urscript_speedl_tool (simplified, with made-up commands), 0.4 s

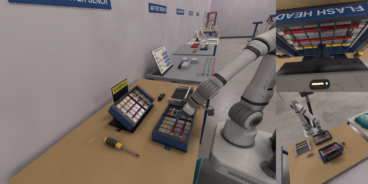R 179 460 562, -47 85 26, -49 0 -87, 4. Base. Camera 532, -4 46 89, 100 8 0

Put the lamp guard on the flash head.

speedl(in_tool([0.002, 0.000, 0.004, 0.00, 0.00, -0.01]), a=5)
rq_move(205)
set_base([0.000, 0.000, 0.000])
